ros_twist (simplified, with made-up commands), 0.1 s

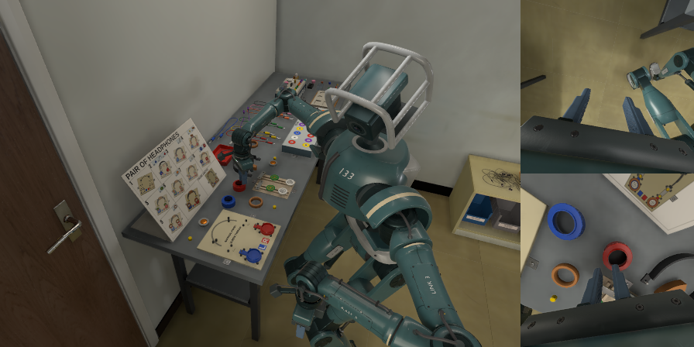R 351 -348 59, 1 0 -100, 23 -97 0, 18. L 303 299 66, 1 0 -100, -59 -81 0, 57. Base. Camera 518 716 950, -17 -76 -62, -97 22 0

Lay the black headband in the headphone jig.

right_twist: {linear: {x: -0.026, y: -0.284, z: 0.005}, angular: {x: -0.01, y: 0.00, z: 0.29}}
right_gripper: {position: 0.018}
left_twist: {linear: {x: 0.000, y: 0.000, z: 0.000}, angular: {x: 0.00, y: 0.00, z: 0.00}}
left_gripper: {position: 0.057}
cmd_vel: {linear: {x: 0.000, y: 0.000}, angular: {z: 0.00}}
